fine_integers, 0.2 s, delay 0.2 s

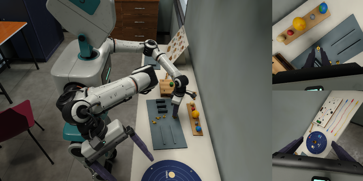R 312 -465 403, 55 -15 -82, -79 -42 -45, 128. L 532 95 59, 0 0 -100, -36 -93 0, 23. Base. Camera 351 -745 986, -6 74 -67, 100 8 -1
31178,-46464,40267,-23519,15683,-8467,12800,53182,9545,5903,-30864,5799,32,2314,0,0,0

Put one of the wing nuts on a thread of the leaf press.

31163,-46445,40280,-23512,15677,-8468,12800,53240,9375,5826,-30878,5921,-14,2314,-1,5,0
